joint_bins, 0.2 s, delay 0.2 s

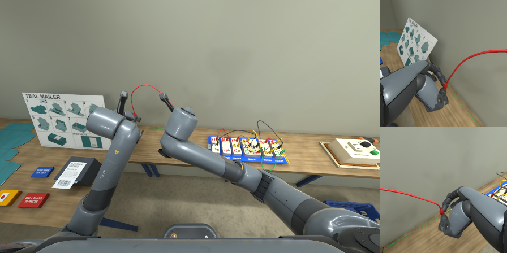R joints 34 13 -53 118 -8 -102 129, 530 60 237, 45 56 -70, 66 -73 -16, 0, tips 17 36 108, 25 56 109, 6 45 63, -14 43 56. L joints 5 22 -14 135 -6 -94 104, 536 239 232, 58 -41 -70, -43 -89 16, 0, tips 16 -35 108, 25 -56 110, 6 -45 63, -14 -43 57. Torso joints 720. Base. Head 0 48. Camera 129 0 624, 67 0 -74, 0 -100 0

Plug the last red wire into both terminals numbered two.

128 129 128 129 128 128 128 0 128 128 128 128 128 128 128 128 128 128 128 128 129 128 127 128 127 128 128 0 128 128 128 128 128 128 128 128 128 128 128 128 128 128 128 119 128 128
